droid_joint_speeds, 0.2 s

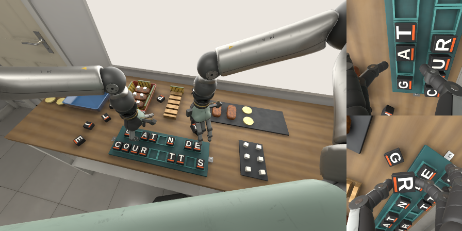R joints 112 31 -125 117 -62 11 -24, 441 -158 96, -8 1 -100, -96 -26 8, 35, tips 0 -28 145, 23 78 145, 0 25 146, -23 80 144. L joints 94 30 -106 113 -72 -5 148, 465 100 71, 6 -6 -100, -91 41 -7, 57, tips 0 38 145, 23 -98 133, 0 -37 147, -23 -98 133. Torso joints 772. Base. Camera 128 -11 639, 58 -8 -81, -13 -99 0

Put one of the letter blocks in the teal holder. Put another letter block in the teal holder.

[0.03, -0.52, 0.04, -0.08, 0.22, -0.08, -1.27, 0.85, 0.000, 0.000, 0.000, 0.000, 0.000, 0.000, 0.000, 0.000, 0.000, 0.000, 0.000, 0.000, 0.18, 0.37, -0.17, -0.07, 0.10, 0.20, -1.34, 0.54, 0.000, 0.000, 0.000, 0.000, -0.010, -0.007, 0.000, 0.000, 0.000, 0.000, -0.005, -0.006, -0.006, 0.000, 0.000, 0.00]
